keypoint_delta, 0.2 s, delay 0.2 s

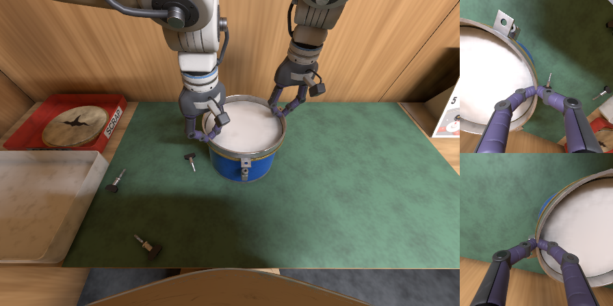R 140 324 374, -2 100 4, -97 -1 -25, 0, tips 0 -5 145, 0 7 146. L -52 324 288, -2 100 5, -84 1 -54, 0, tips 0 6 144, 0 -6 145. Base. Head 0 53. Camera 484, 0 80 59, 100 0 0

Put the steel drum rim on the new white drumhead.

R500506499499500501499500501t500537472i500451451 L501506499496500499504499504t500465471i500549453 B500500500 E501500
